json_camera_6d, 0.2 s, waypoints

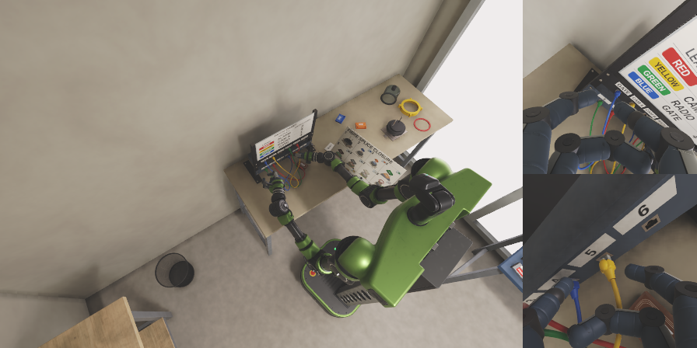R 244 -126 1874, -49 -12 86, 87 5 50, 33, tips 0 -49 149, 12 24 145, -12 -22 98. L 37 17 1556, -37 -41 83, 49 -85 -20, 0, tips 0 13 146, 12 -21 146, -12 22 97. Base. Camera 2552, -5 -44 -89
{"right": {"position": [0.244, -0.126, 1.874], "rotation": [0.104, -0.991, -0.081, 0.866, 0.050, 0.497], "gripper": 0.033, "thumb": [0.000, -0.049, 0.149], "index": [0.012, 0.024, 0.145], "middle": [-0.012, -0.022, 0.098]}, "left": {"position": [0.037, 0.017, 1.556], "rotation": [-0.790, -0.331, -0.515, 0.487, -0.851, -0.199], "gripper": 0.000, "thumb": [0.000, 0.013, 0.146], "index": [0.012, -0.021, 0.146], "middle": [-0.012, 0.022, 0.097]}, "base": [0.000, 0.000, 0.000]}

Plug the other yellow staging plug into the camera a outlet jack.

{"right": {"position": [0.244, -0.125, 1.874], "rotation": [0.104, -0.991, -0.079, 0.866, 0.051, 0.497], "gripper": 0.040, "thumb": [0.000, -0.063, 0.144], "index": [0.012, 0.020, 0.146], "middle": [-0.012, -0.022, 0.097]}, "left": {"position": [0.036, 0.017, 1.556], "rotation": [-0.790, -0.331, -0.515, 0.486, -0.851, -0.199], "gripper": 0.000, "thumb": [0.000, 0.013, 0.146], "index": [0.012, -0.022, 0.146], "middle": [-0.012, 0.022, 0.097]}, "base": [0.000, 0.000, 0.000]}
